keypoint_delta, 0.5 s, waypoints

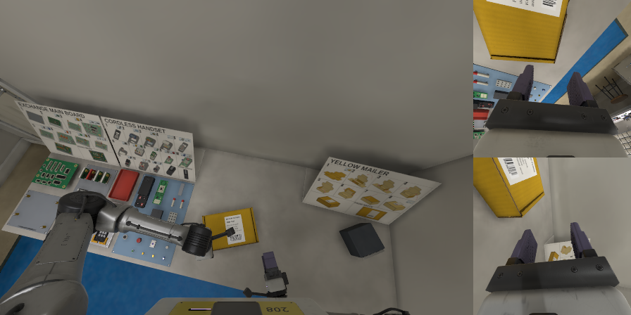R 119 764 -111, -17 27 95, -4 -96 27, 60. L -111 748 -70, 3 98 -17, 17 -18 -97, 60. Base. Head 0 69. Camera 920, 0 93 36, 100 0 0

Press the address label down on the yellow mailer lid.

done
